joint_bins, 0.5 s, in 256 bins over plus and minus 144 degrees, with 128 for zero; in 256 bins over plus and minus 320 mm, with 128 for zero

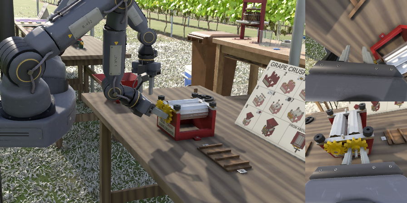R joints -34 67 -5 118 20 -57 -12, 483 60 89, 81 31 -50, 33 -94 -6, 23. L joints -18 37 -34 109 -1 36 51, 432 260 124, 1 0 -100, 86 -51 1, 36. Torso joints 589. Base. Camera 339 -1291 519, 8 96 -27, 100 -7 4

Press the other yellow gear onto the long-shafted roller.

127 127 129 133 128 124 129 0 128 128 128 128 128 128 128 83 128 129 128 128
